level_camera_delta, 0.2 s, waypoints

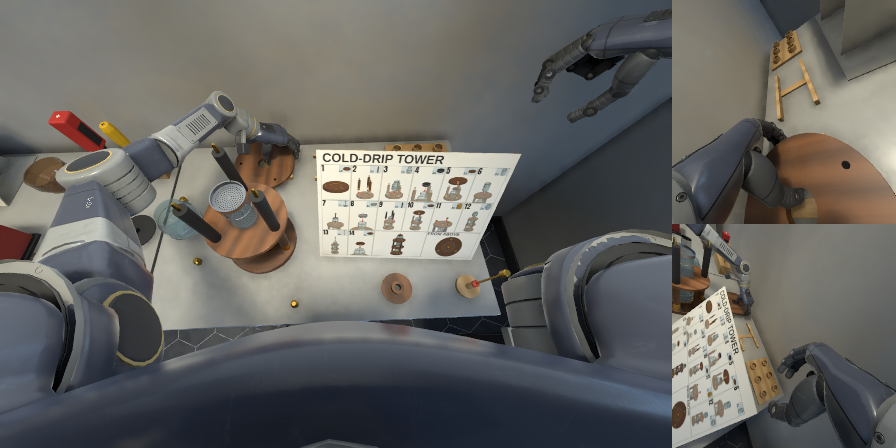R 350 268 327, -4 100 4, -67 -6 74, 42, tips 15 18 125, 24 75 125, 6 75 125, -10 40 66, -22 39 59. L -176 633 516, 0 100 0, -94 0 -35, 73, tips 15 -3 124, 23 -90 125, 6 -91 126, -10 -40 66, -21 -39 60. Base. Head -3 66. Camera 659, 0 91 41, 100 0 0

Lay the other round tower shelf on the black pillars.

R500500500500500500499t500500500m500500500r500500500l501500500 L500500500500500500481t502461494i499520499m499519497r500500497l500500498 B500500500
